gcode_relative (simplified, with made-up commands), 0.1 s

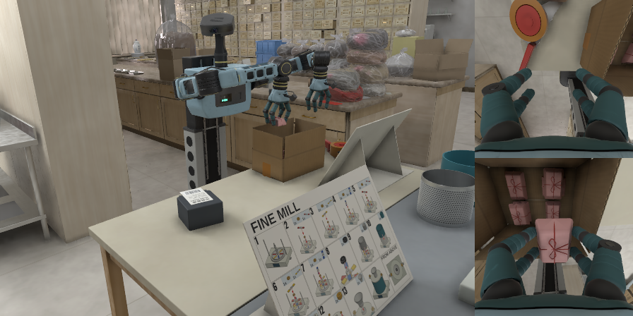R 447 -38 1026, -9 -5 -99, -3 -100 5, 48, tips 19 -31 130, 19 33 131, -19 33 131, -19 -31 131. L 451 244 1042, -8 6 -99, -3 -100 -5, 64, tips 19 40 131, 19 -41 131, -19 -40 131, -19 40 131. Base. Camera 1489 -1193 1396, -71 63 -33, 67 74 -3

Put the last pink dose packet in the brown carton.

T1 G91 G1 X-1.9 Y-0.9 Z-21.4 A0.0 B0.0 C0.0 S33.2
